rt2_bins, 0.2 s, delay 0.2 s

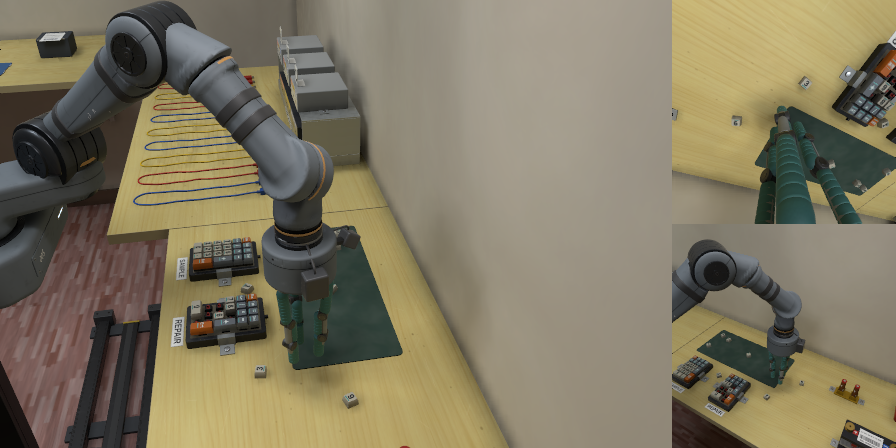R 544 -189 54, -1 0 -100, -95 31 1, 30. Base. Camera 486 -831 687, 14 83 -54, 98 -17 -1

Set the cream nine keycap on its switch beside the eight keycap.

0 143 108 121 128 128 134 195 128 128 128
